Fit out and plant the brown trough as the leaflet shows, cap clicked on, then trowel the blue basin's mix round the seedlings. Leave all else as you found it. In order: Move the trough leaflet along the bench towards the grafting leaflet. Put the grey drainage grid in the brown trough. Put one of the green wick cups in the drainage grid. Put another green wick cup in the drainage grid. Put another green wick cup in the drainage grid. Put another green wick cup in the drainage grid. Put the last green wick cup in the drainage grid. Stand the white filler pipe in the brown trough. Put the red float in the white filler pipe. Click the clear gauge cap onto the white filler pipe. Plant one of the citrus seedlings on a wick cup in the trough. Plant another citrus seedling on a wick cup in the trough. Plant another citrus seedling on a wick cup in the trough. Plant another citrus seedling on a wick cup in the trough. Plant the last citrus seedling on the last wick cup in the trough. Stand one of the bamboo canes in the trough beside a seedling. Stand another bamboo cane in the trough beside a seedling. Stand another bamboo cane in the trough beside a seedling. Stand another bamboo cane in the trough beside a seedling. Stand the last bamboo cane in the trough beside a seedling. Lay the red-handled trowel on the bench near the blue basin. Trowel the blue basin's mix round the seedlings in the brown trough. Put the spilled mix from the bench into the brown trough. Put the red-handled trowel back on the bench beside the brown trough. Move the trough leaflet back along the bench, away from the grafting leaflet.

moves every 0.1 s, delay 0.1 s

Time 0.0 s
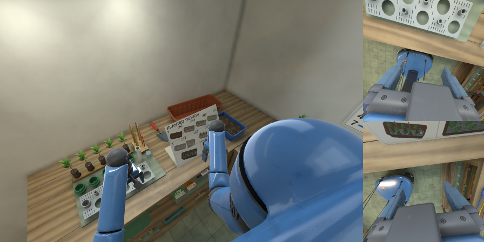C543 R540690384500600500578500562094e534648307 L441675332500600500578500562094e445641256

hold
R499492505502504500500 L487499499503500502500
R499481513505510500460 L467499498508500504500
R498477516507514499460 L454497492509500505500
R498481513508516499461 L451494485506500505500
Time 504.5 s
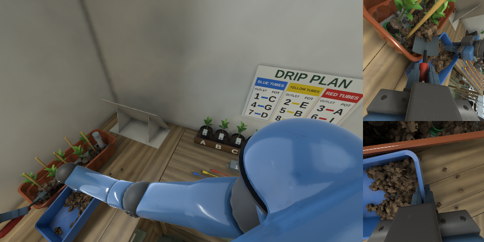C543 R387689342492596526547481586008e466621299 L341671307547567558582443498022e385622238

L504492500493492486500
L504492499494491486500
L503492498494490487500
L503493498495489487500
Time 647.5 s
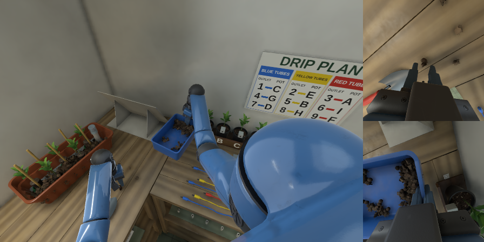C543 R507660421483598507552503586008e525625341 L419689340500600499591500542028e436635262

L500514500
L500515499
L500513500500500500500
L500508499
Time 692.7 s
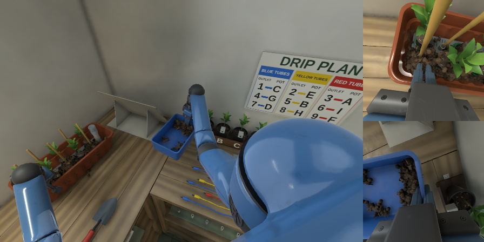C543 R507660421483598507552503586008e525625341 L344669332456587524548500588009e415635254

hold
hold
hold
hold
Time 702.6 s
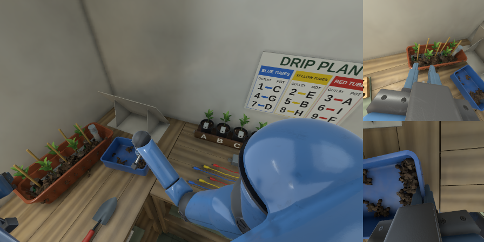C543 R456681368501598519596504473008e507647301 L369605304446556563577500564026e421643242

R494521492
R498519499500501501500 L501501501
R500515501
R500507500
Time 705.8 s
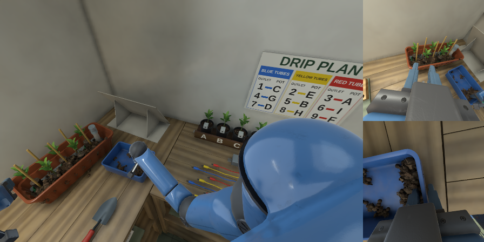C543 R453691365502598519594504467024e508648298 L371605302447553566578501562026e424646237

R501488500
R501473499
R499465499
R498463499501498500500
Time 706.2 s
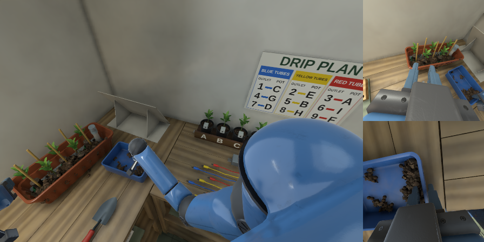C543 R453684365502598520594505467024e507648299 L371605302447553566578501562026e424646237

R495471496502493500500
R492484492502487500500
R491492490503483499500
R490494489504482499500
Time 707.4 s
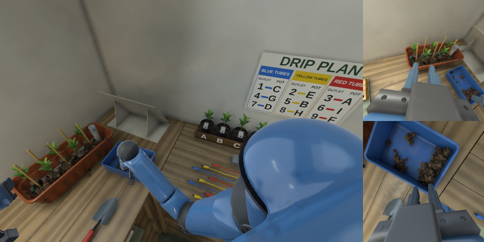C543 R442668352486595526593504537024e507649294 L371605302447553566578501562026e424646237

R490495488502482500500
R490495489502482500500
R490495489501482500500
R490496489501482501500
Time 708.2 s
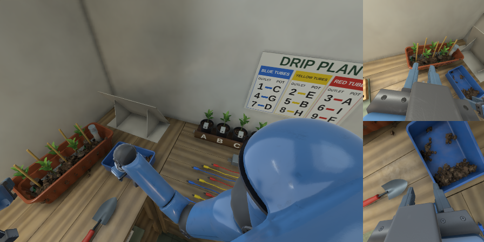C543 R433664341471594519558502581046e507649292 L371605302447553566578501562026e424646237

R490498489501482502500
R490499489500482502500
R490499488500482502500
R491500488500482502500
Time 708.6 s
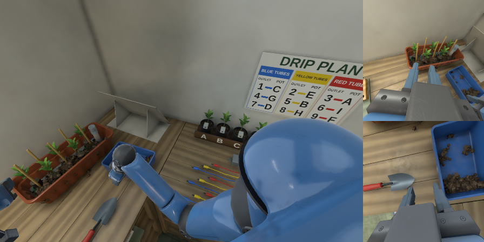C543 R428664337464593511533502594046e507649292 L371605302447553566578501562026e424646237

R491500487500482502500
R491501487501482503500
R491501487500482503500
R492502486500482502500
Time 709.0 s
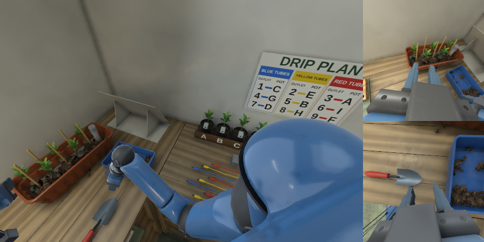C543 R424664331459591501505501600046e506649292 L371605302447553566578501562026e424646237

R492502486500482503500
R492503485500482503500
R492504485500483503500
R492505485499483503500
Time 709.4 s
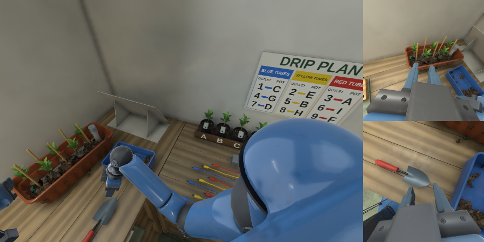C543 R420665324457590489477501597046e505649292 L371605302447553566578501562026e424646237

R492504485499482503500
R492504485499482503500
R492505485499482502500
R492506484499482502500
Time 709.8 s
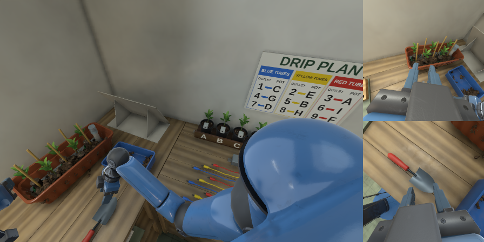C543 R416667318458587476451501587046e503648293 L371605302447553566578501562026e424646237

R492507484499482502500
R493507485499482502500
R493507485498482502500
R492508485498482502500
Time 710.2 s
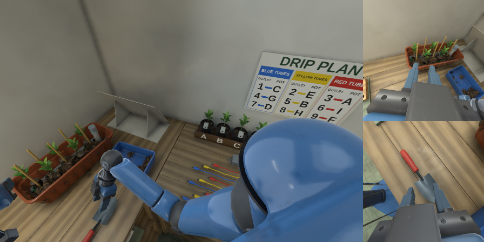C543 R413671311464586463429500570046e500646294 L371605302447553566578501562026e424646237

R492508485498482502500
R492509485498482501500
R491514483498483501500
R491519479498484501500
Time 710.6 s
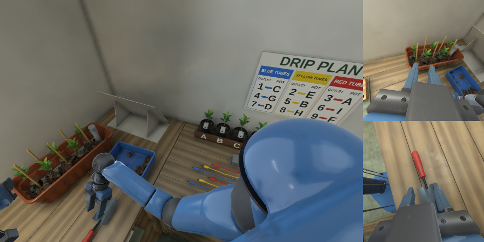C543 R409675304474584452412500548046e494643295 L371605302447553566578501562026e424646237

R494515484499489501500
R497505494
R500500500500499500500
R501500501
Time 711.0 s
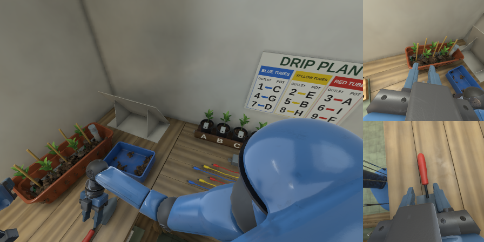C543 R407680299480583447406500535046e490641295 L371605302447553566578501562026e424646237

hold
R500500500
hold
R499502498
R496509494499501501500
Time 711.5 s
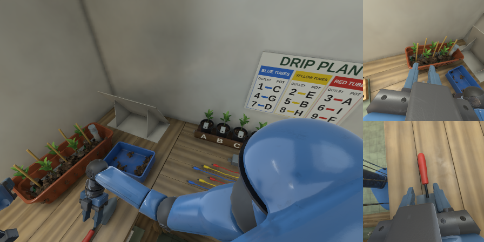C543 R407680299480583447406500535046e490641295 L371605302447553566578501562026e424646237

R494515490
R494517489
R495515490
R496514490
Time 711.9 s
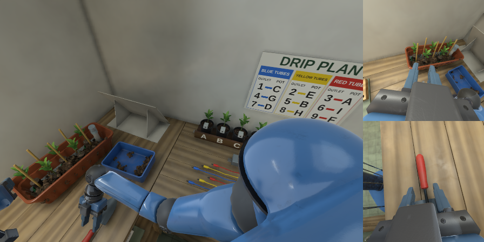C543 R404686295479582446407500536046e489641294 L371605302447553566578501562026e424646237

R497515490
R496515490
R497513492
R498507496
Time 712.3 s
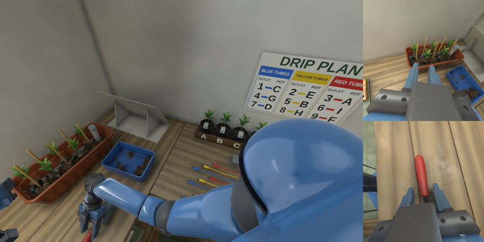C543 R402693291480582446407500536046e489641292 L371605302447553566578501562026e424646237

hold
hold
R501499500500501500460
R501499499500501500460
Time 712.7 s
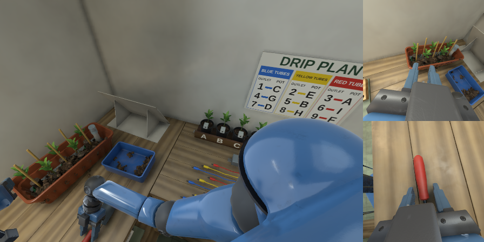C543 R402695290479582447407500536046e488641292 L371605302447553566578501562026e424646237

R500500499500500500460
R500500500
hold
R500499500500500500467
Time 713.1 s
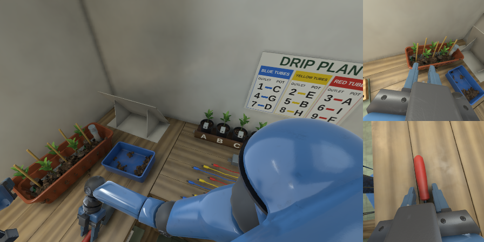C543 R402695289479582447407500536033e489642292 L371605302447553566578501562026e424646237

hold
hold
hold
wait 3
R500489500
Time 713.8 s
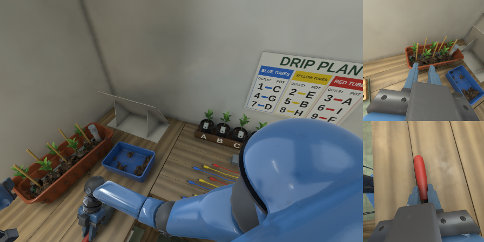C543 R402695289479582447407500536022e489642292 L371605302447553566578501562026e424646237

R501478502500501500500
R507473511500506500500
R512473521499512500500
R515476527499516500500
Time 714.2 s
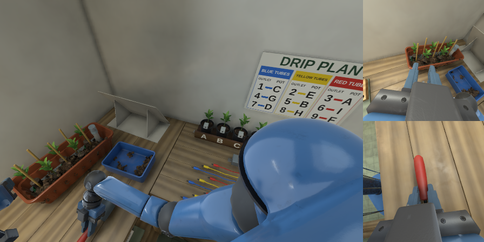C543 R404685293475582448410500543022e491643292 L371605302447553566578500562026e424646237

R516480530500518500500
R517483531500518500500
R517485530500518500500
R516486530500518500500
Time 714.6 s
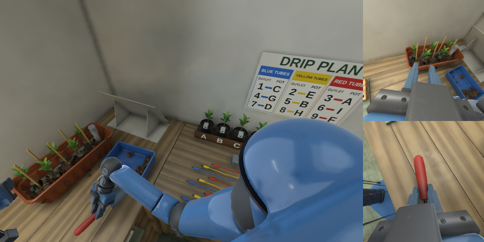C543 R411677306462582457425500566022e500647292 L371605302447553566578501562026e424646237

R516486530500518500500
R517488530500518499500
R517489531500518500500
R517490531500518500500
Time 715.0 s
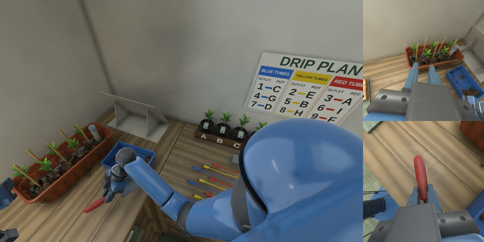C543 R419671320452582469446500584022e507649293 L371605302447553566578501562026e424646237

R517491530500519500500
R517492530500519500500
R517493530500518500500
R518493530500518500500
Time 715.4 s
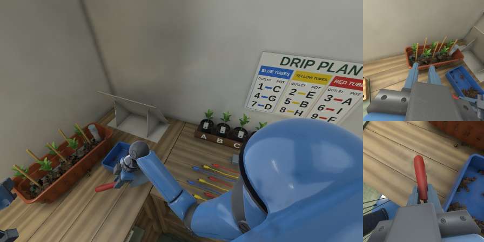C543 R426667334445582484473500596022e512650293 L371605302447553566578501562026e424646237

R518494531500518500500
R518494532500518500500
R519495533501518500500
R522493535501517500500
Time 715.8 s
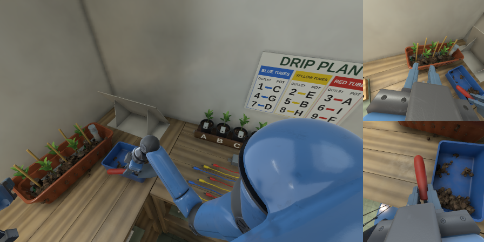C543 R435665348443582500501500600022e515651293 L371605302447553566578501562026e424646237

R523492536500515500500
R514494523500509500500
R504498507
hold
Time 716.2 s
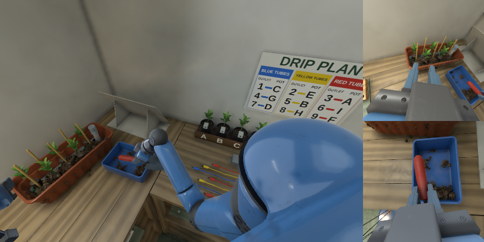C543 R442662360443582511519500598022e517651296 L371605302447553566578501562026e424646237

hold
hold
hold
B500501502
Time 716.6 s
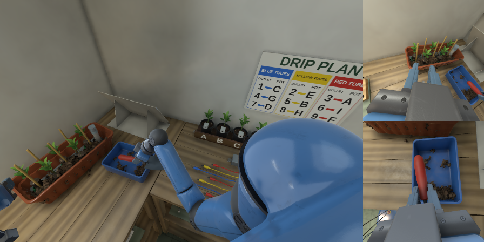C543 R442662360444582511519500598022e517651296 L371605302447553566578501562026e424646237

B500504510
B500509521
B501514532
L497500497501501500500 B501518542
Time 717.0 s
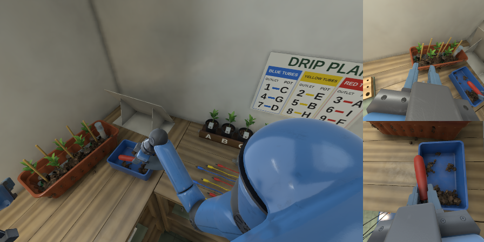C543 R442663359443582510519500598022e517651295 L371605302447553566578501562026e424646237

R498499498 B500522551
B500525559
B500527565
B499529570
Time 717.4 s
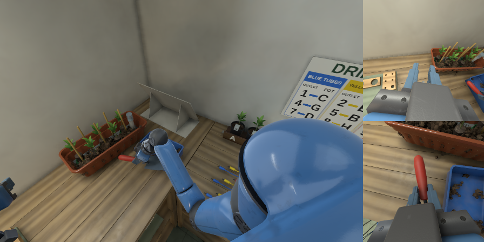C543 R442663360444582510519500598022e520651296 L371605302447553567579500562026e425646239

B499531574
L500500498 B500532576
B500532576
B499532575
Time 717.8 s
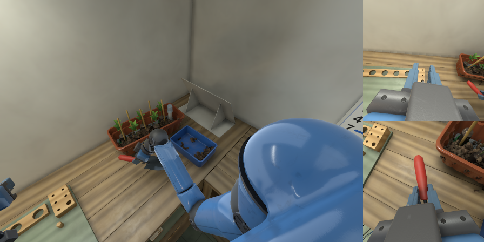C543 R442663360444582511519500598022e520651296 L371605302447553567579500562026e426646240

B499530572
B500528566
B500525560
B500522552
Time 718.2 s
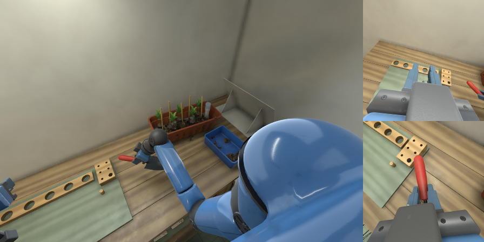C543 R442662360444582511519500598022e520651296 L371605302447553567579500562026e426647239

B500518544
B501514534
B501510524
B500505512
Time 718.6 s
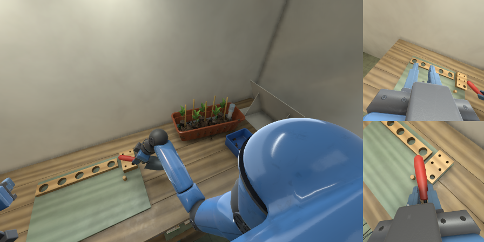C543 R442662360444582511519500598022e518651296 L371605302447553567579500562026e425647238

hold
hold
hold
hold
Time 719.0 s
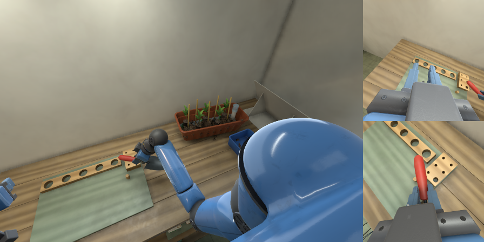C543 R442662360443582511519500598022e516651295 L371605302447552567579501562026e423647236

hold
hold
hold
hold
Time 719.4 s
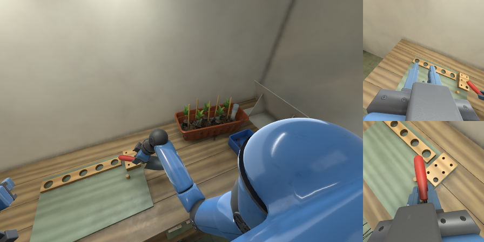C543 R442662360444582511519500598022e517651296 L371605302447553567579500562026e424647236

R506503520500506500500
R510506540500513500500
R510506545500516500500
R510506543501518500500
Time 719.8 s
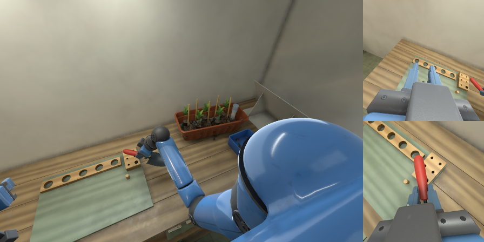C543 R445664371445582517531500595022e516650299 L371605302447552567579500562026e424647236

R510507540501518500500
R510508538500518500500
R510509538500519500500
R510511539501519500500
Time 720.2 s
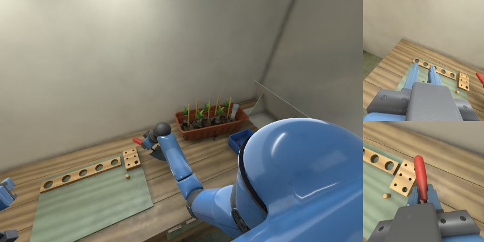C543 R449668389452582531555501583022e515648304 L371605302447553567579500562026e424647236

R510514540501518500500
R511516539500518500500
R511518539500518500500
R511521539501518500500
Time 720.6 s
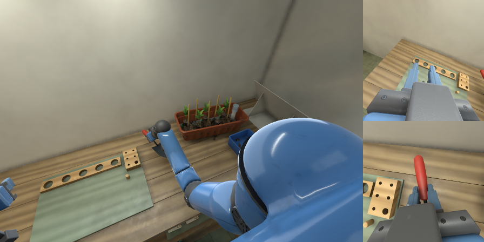C543 R454676406463582543576501565022e513645311 L371605302447553567579500562026e424647236

R511525537501517500500
R509528531501515500500
R505524518500509500500
R502518506500503500500
